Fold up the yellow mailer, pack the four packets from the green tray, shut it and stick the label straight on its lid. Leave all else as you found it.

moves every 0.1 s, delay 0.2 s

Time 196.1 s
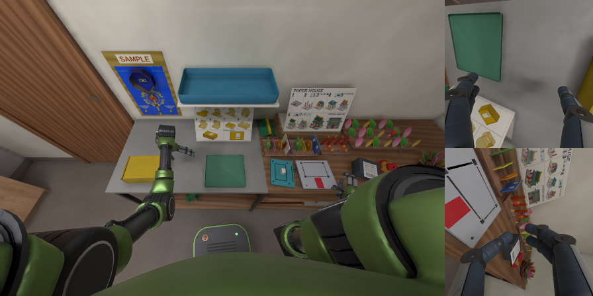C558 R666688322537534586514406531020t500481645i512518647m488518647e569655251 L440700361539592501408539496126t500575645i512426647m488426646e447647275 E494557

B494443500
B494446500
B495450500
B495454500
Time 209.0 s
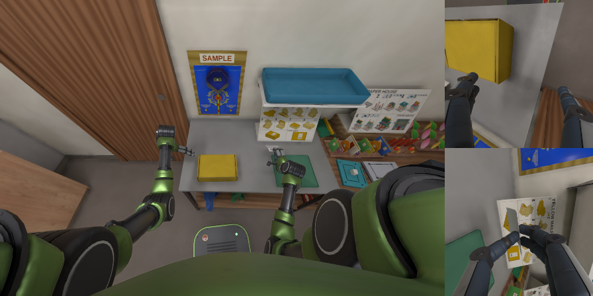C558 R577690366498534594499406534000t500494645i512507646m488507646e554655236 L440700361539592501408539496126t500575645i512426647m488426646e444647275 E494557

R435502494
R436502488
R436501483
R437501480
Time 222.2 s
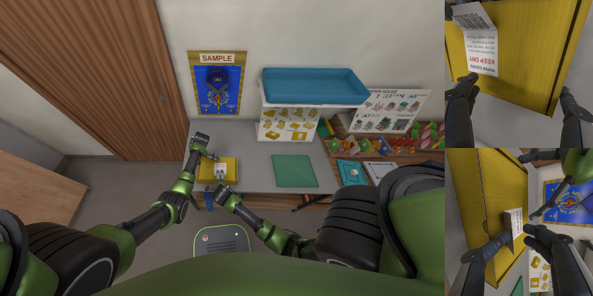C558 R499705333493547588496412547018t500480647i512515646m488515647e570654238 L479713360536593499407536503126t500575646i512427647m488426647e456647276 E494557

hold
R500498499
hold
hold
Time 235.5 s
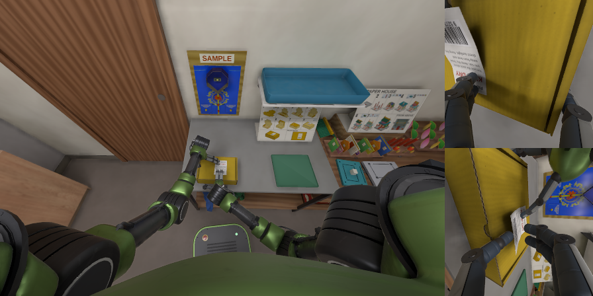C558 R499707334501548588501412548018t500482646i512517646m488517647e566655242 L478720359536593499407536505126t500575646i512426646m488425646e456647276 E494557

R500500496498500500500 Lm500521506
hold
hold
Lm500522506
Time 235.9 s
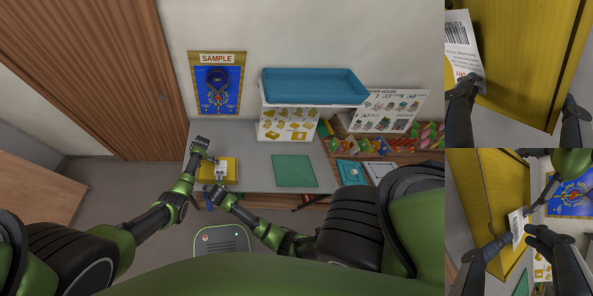C558 R499707333501550587501413550018t500482646i512517646m488517647e567655242 L478720359536593499407536505126t500575646i512426647m488425646e456647277 E494557

hold
Li500518505
hold
R499500500
R499499500t500499500i500501501m500501500
R499494499499500500500
R500489498497499500500 Lm500522506
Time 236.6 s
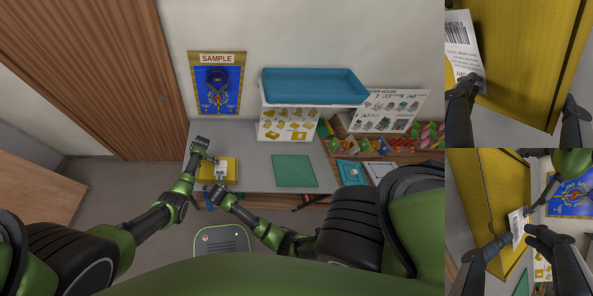C558 R498707333501550587501413550019t500482646i512517646m488517647e567655242 L478720359536593499407536505126t500575646i512426647m488426646e456647276 E494557

R501486500495495499500
R503487504494490499500
R504490509494484498500 Lt500499500i500517505
R506494513494481498500 L498508498
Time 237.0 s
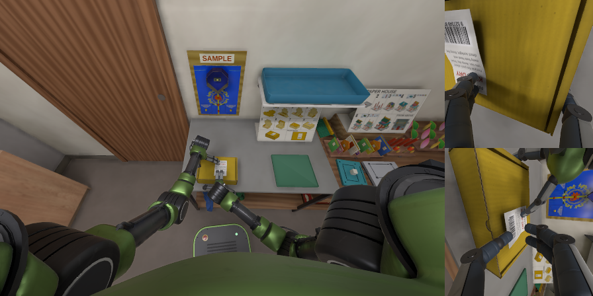C558 R499703333495555583496416555020t500481646i512518647m488518647e567655241 L478720359536593499407536505126t500575646i512426647m488426646e456647277 E494557

R506496514493479498500 L498505498500499507500
R506497515493478498500 L498500498500499509500
R505497515493478498500 L498492498500499511500m500522506
R504497515494478498500 L497485498499499512500m500521506
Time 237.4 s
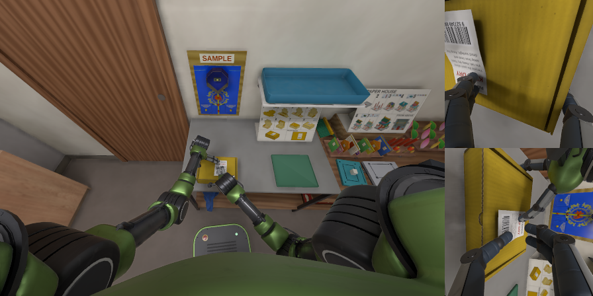C558 R501701337478561576481421558020t500481646i512518647m488518647e565655240 L478719359533594499406533505126t500575646i512427647m488427647e456647276 E494557

R503498515494478497500 L497484498500499510500i500512503m500518505
R502499515495478496500 L497487498500499508500i500505501m500510503
R499501515495478496500 L493492498i500492498m500502501
R498502516496478496500 L486496499500500501500i500487496m500492498
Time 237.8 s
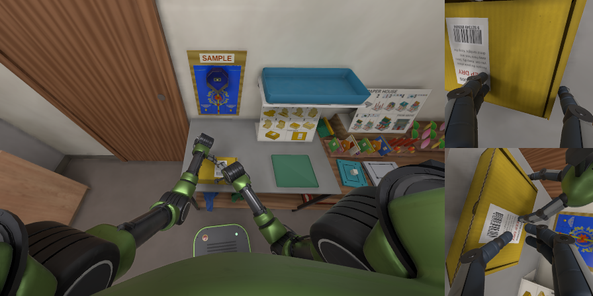C558 R502701342459568560460427555020t500481646i512518647m488518647e561656242 L477714358523597499403523504114t500575646i512441651m488445653e458647275 E494557

R496504517496478495500 L476499500500500499500i500487496m500484495
R495504517496478494500 L468501501500500497500i500491497m500484495
R494505518497478494500 L463501501500500497500m500488496
R493505518497478494500 L463502500500500496500
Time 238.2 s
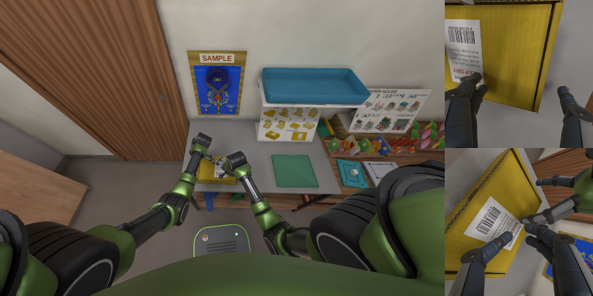C558 R500702348449573545444432547020t500481646i512518647m488518647e555656253 L470713359523597499403523504126t500575646i512428647m488433649e456648274 E494557

R494505518497478495500 L469501500m500497499
R494505517496478495500 L477500500500500498500m500498499
R494505518496478495500 L487501500
R494505518497479494500 L494504499
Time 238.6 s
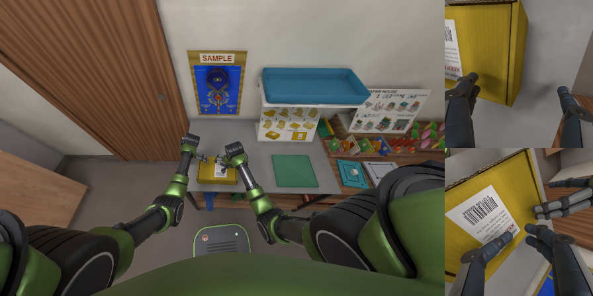C558 R498704354444578527428438531020t500481646i512518647m488518647e550654265 L459714359527596499404527504126t500575646i512426647m488427647e452648273 E494557

R495504515498482495500 L499508499
R496503510498486496500 L500510499
R498501505 L500511499
L500511498
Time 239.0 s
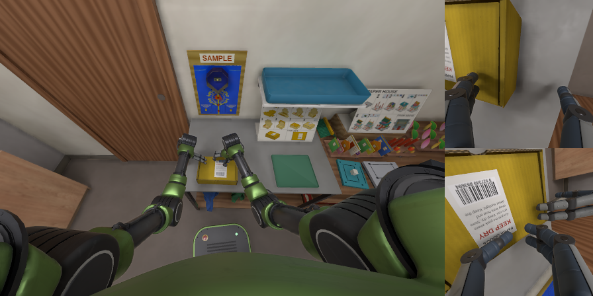C558 R496706359444582511419443515020t500481646i512518647m488518647e546651276 L457716359528596499404528504126t500575646i512426647m488426647e451648273 E494557

L500509499
L500508499
Li500502501m500503501
Lm500504502
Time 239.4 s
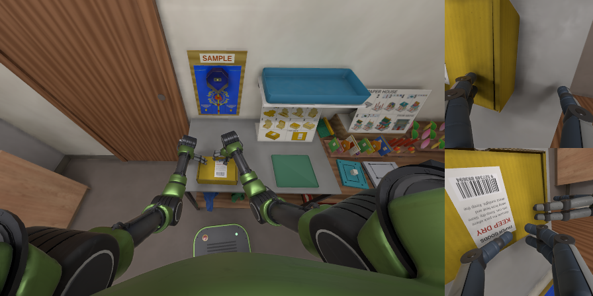C558 R496706360445583509418444514020t500481646i512518647m488518647e545650278 L457719359529596499404529504126t500575646i512423645m488422645e451648274 E494557

Li500505502m500506503
L502504498i500506502
Lm500507503
Li500507503m500508503
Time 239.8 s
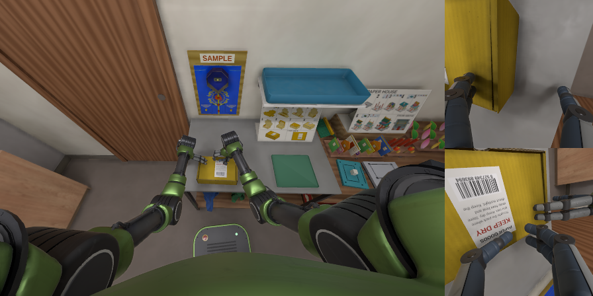C558 R496706360445583509418444514020t500481646i512518647m488518647e545650278 L457719359530595499405530504126t500575646i512423645m488422645e451648274 E494557

Li500507503m500509503
R500501500 Li500507503
R500503500 Li500508503m500509504
R500507500500499499500 Lm500509504
R500511499500499498500 Lm500510504
R499512499500500497500 Li500508504m500510504
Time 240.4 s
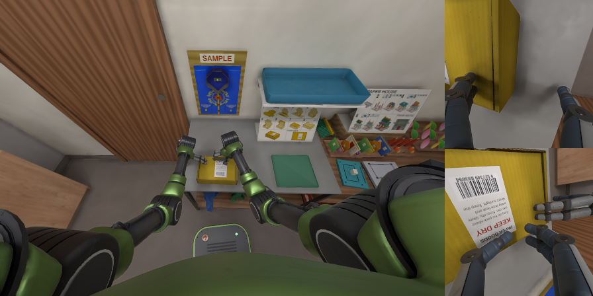C558 R496708361445583509418444513020t500481646i512518647m488518647e545650278 L457719359530595499405530504126t500575646i512424646m488424646e450648274 E494557

R500510500 Li500509504
R500507499 Lm500511504
R500505498500501499500t500497501
R499504495499502500500t500495502 Li500509503m500511504
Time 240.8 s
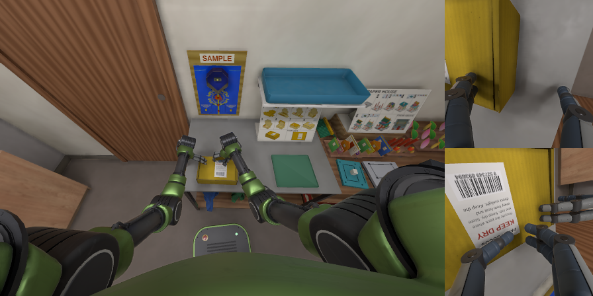C558 R495711361447585509417447513016t500485644i512518647m488518647e544650279 L457719360530595500405530504126t500575646i512425646m488425646e450648274 E494557

R499504492499503500500t500494502
R499504489499503500500t500493503 Li500509503m500511504
R499503490500503500500t500491503
R500503492t500490503
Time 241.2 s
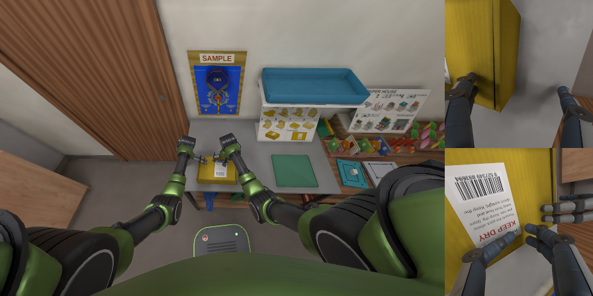C558 R495711359448585511417447516015t500486644i512518647m488518647e545651277 L457719360531595499405531504126t500575646i512425646m488425646e450648274 E494557

R500503495t500489503 Lm500512504
Rt500489504 Li500510503
Rt500488504
Rt500487504
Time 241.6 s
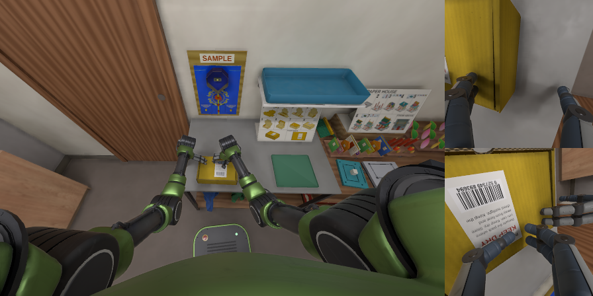C558 R495711358448584512417447517016t500485645i512518647m488518647e545651276 L457719360531595499405531504126t500575646i512426646m488425646e450648274 E494557

Rt500487503 Lm500512504
R501505494498501500500t500486503
R501505489498504500500
R501505480499507500500t500485503 Li500510504m500513505
R500506472499510500500
R500506467499512500500t500485504
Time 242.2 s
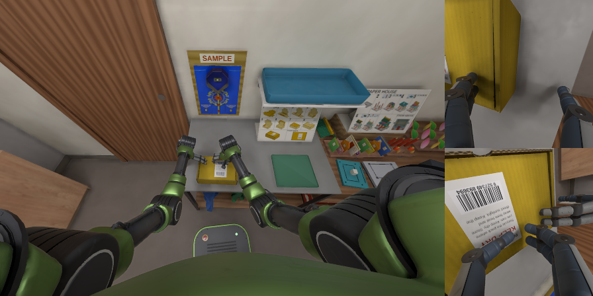C558 R495711356448585513418447519017t500484645i512518647m488518647e546652273 L457719360531595499405531504126t500575646i512426646m488425646e450648274 E494557

R500506464499513500500t500485504
R499506464499513500500 Lm500513504
R498507465498512500500t500484504
R494507473498509500500
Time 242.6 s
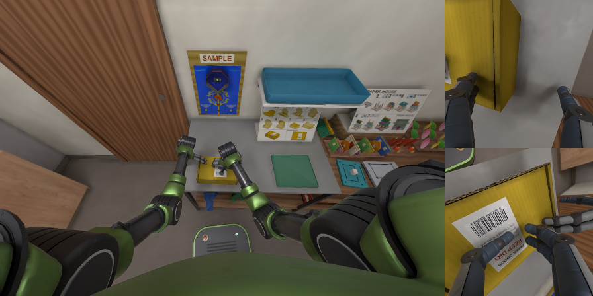C558 R495711346451584521421446531019t500482645i512518647m488518647e550655263 L457719360531595500405531504126t500575646i512426647m488425647e450648274 E494557

R488506486 Lm500513504
R487506502498498500500 Lm500513504
R491506517498492500500t500484503
R495507528499489501500
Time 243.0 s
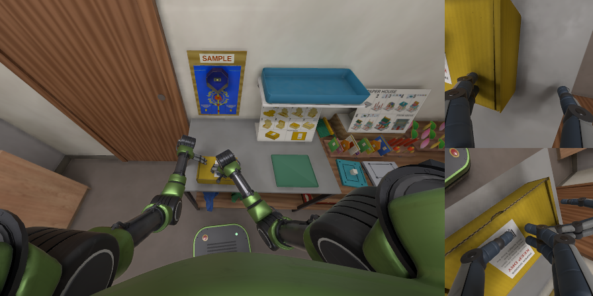C558 R492711339453585526425447539020t500481645i512518647m488518647e550655260 L457719360531595500405531504126t500575646i512426647m488426647e450648275 E494557

R499507534500488501500t500486503
R500506535500487501500
R501506535500487500500t500486504
R502506534500487500500 Li500509503m500512504
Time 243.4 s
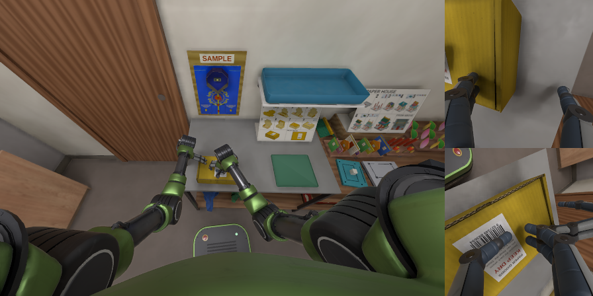C558 R491710348450585518420447529020t500480645i512518647m488518647e546653270 L457719360530595500405530504126t500575646i512427647m488426647e450648275 E494557

R504506532500487500500
R510506526501490500500
R519506515501494500500 Li500508502
R524506503500499500500
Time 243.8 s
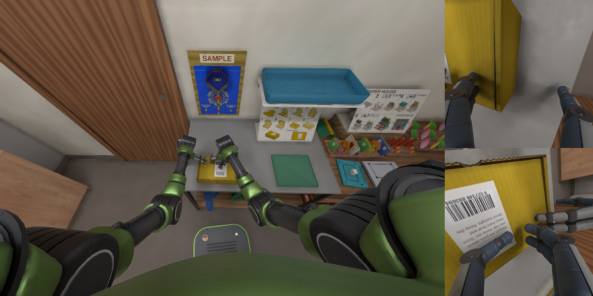C558 R492710360448585509416447515019t500482645i512518647m488518647e543650280 L457719360530595500405530504126t500575646i512426647m488426647e450648275 E494557

R523506492500503500500t500483504
R517506481500507500500
R510507472499510500500t500482504
R504507466499512500500t500482504
